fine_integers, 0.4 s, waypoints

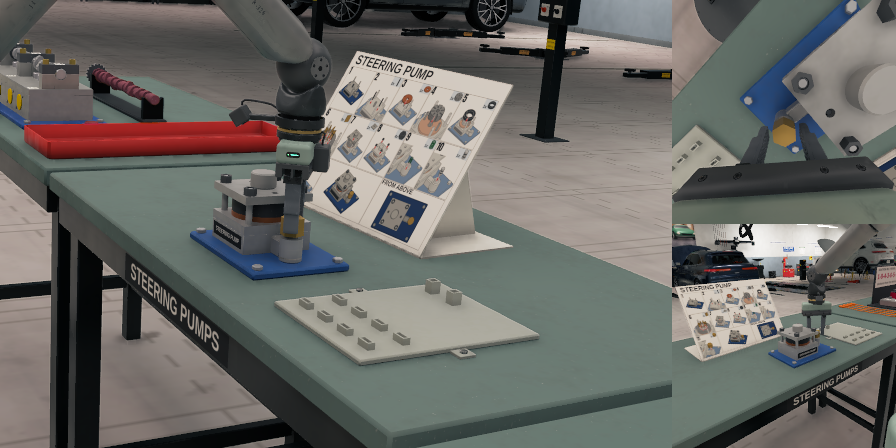R 560 -61 64, 0 0 -100, 58 81 0, 43. Base. Camera -182 -1392 460, 50 83 -25, 86 -50 7
55964,-6052,6448,-9633,-29891,13,4285,0,0,0

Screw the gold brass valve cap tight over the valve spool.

55938,-6057,6424,-10241,-29720,-53,0,1,16,-1
